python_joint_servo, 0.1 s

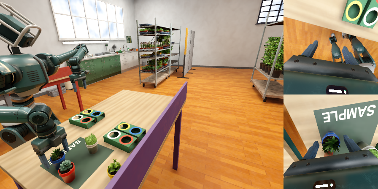R joints 71 80 -86 99 -94 75 -136, 403 -449 57, 1 3 -100, 42 91 3, 81. L joints 113 39 -109 131 -79 75 59, 316 120 178, 0 0 -100, -48 -87 0, 80. Torso joints 439. Base. Camera 765 -913 501, 3 93 -36, 100 -5 -4
right.servo_j([1.230, 1.396, -1.498, 1.720, -1.649, 1.300, -2.377])
right.gripper.move(0.081)
left.servo_j([1.973, 0.689, -1.902, 2.293, -1.380, 1.316, 1.023])
left.gripper.move(0.080)
torso.move(0.439)
base.move(0.000, 0.000, 0.000)

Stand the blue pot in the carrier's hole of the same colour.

right.gripper.move(0.051)
